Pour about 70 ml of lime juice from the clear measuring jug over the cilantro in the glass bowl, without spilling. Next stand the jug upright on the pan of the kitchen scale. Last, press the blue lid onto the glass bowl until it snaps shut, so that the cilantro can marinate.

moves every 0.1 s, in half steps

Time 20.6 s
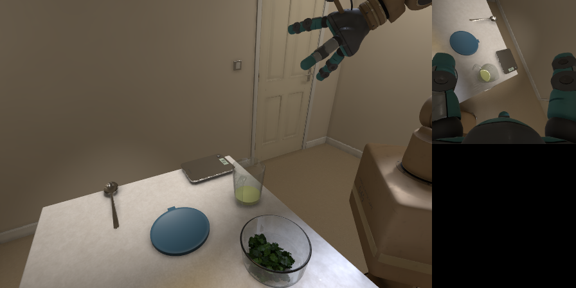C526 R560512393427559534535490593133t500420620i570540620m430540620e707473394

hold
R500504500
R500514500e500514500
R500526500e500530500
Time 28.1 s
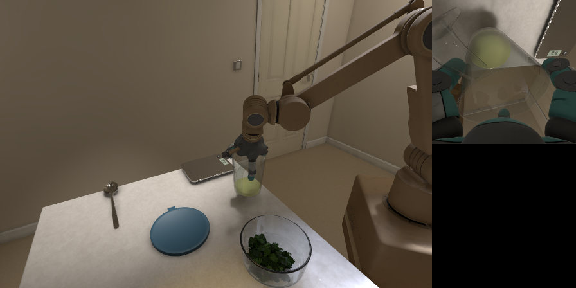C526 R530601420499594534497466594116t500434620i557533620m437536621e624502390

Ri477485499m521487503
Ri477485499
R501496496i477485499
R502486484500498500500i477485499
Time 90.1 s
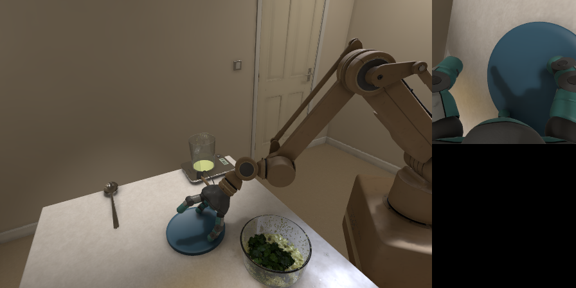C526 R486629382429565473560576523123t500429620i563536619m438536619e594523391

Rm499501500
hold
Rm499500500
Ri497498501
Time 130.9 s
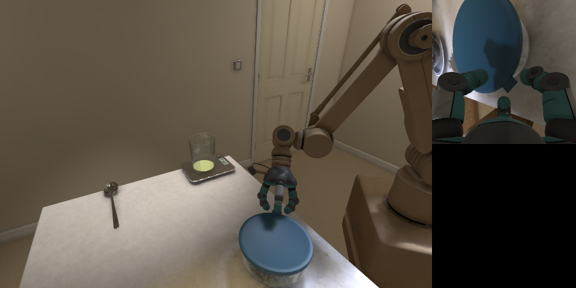C526 R548618380482575436521567572052t500464620i532518619m469518619e621504397

hold
hold
hold
hold
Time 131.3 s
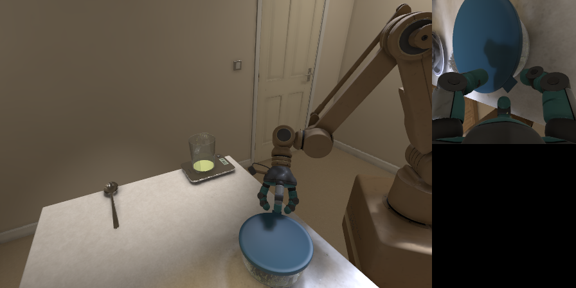C526 R548618380482575436521567572052t500464620i532518619m469518619e621504397

hold
hold
hold
hold
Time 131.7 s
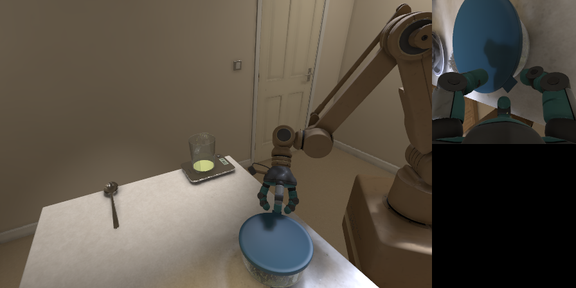C526 R548618380482575436521567572052t500464620i532518619m469518619e621504397

hold
hold
hold
hold
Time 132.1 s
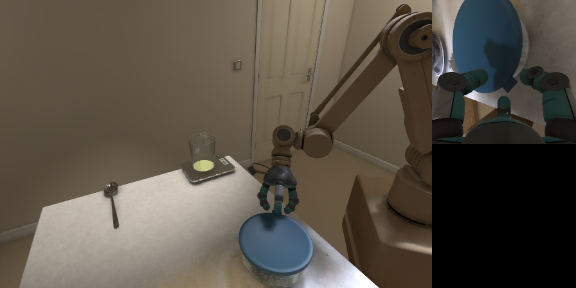C526 R548618380482575436521567572052t500464620i532518619m469518619e621504397

hold
hold
hold
hold
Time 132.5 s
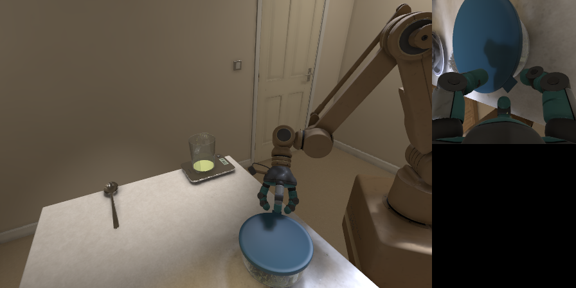C526 R548618380482575436521567572052t500464620i532518619m469518619e621504397

hold
hold
R500496500t500499500m499500500
R500480498t500496500i503502500m496502500
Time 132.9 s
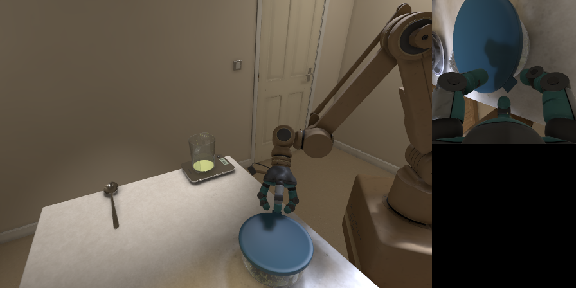C526 R548618380482575436521567572052t500464620i532518619m469518619e621504397

R499464492t500492500i506504500m493504500
R492460471t500490500i509505500m491505500
R483468447500502500500t500489500i510506500m490506500
R478482430t500488500i511506500m489506500
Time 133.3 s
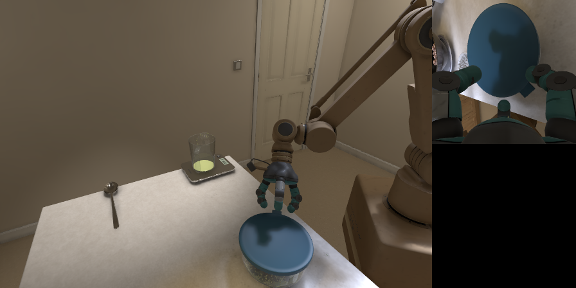C526 R545611373482575436521566572072t500453620i540523619m460523620e627501393

R477490424t500488500i511506500m489507500
R477494424498502502500t500488500i512507500m488507500
R477496424498504502500t500488500i511506500m489506500
R479502432t500492500
